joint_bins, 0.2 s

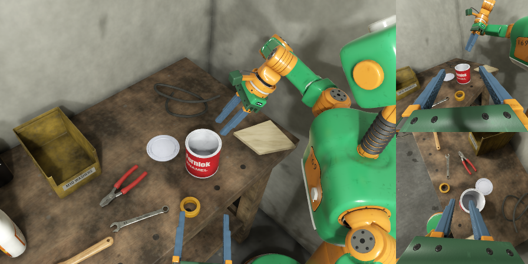R joints 98 58 -53 135 -84 104 59, 342 -153 250, 50 13 -85, 29 -96 3, 32. L joints 42 48 -18 78 -43 89 -70, 382 120 256, -1 -100 -7, -100 1 -1, 80. Torso joints 836. Camera 400 429 905, 1 -64 -76, -100 -5 3

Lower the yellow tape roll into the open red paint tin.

110 102 104 121 99 121 137 103 128 128 128 128 128 128 128 255 128
